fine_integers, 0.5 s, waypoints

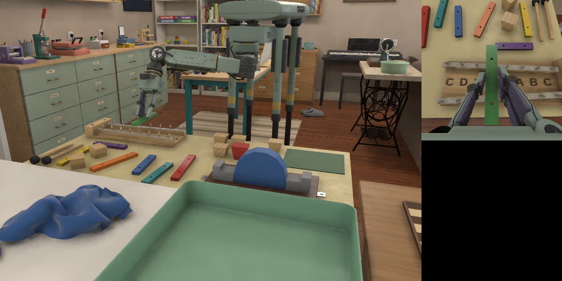R 887 -117 107, 54 11 -83, 20 -98 0, 25. Base. Camera 1892 802 471, -80 -49 -34, -52 85 0
88686,-11702,10739,-29424,-2956,-8907,2503,0,0,0

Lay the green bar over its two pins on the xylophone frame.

88686,-11702,6539,-29435,-2700,-9025,3521,5,-10,-2
